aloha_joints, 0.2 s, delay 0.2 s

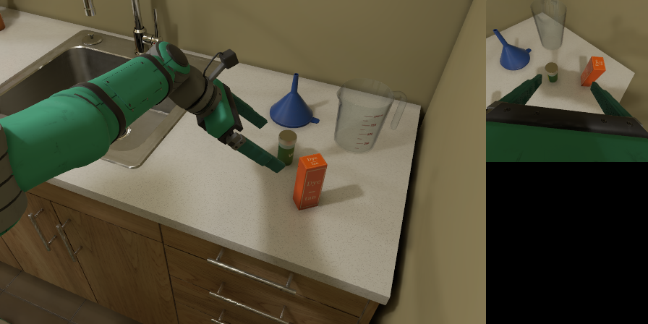R joints 2 102 -104 104 -129 60 -96, 628 506 115, 58 40 -71, 57 -82 0, 126. Camera 808 -105 678, -25 67 -70, 93 38 2
[0.035, 1.784, -1.823, 1.815, -2.244, 1.055, -1.668, 0.99]

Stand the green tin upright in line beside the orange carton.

[-0.153, 1.681, -1.882, 1.600, -2.300, 1.083, -1.608, 0.99]
